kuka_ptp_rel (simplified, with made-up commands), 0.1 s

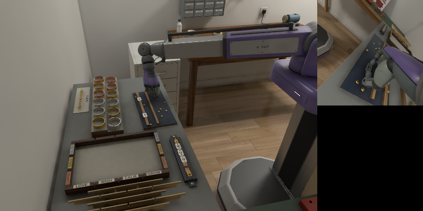R joints 25 81 249 32 -100 -120, 680 -192 16, 0 0 -100, -10 100 0, 6, tips 18 28 104, 18 66 105, 7 33 70, -8 28 64, -17 31 56. Torso joints 683. Base. Camera 808 822 652, -12 -82 -56, -99 15 -1

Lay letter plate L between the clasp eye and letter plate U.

PTP_REL {A1 -0.01, A2 -0.31, A3 0.6, A4 -0.02, A5 0.27, A6 -0.16}
GRIP(0.0)
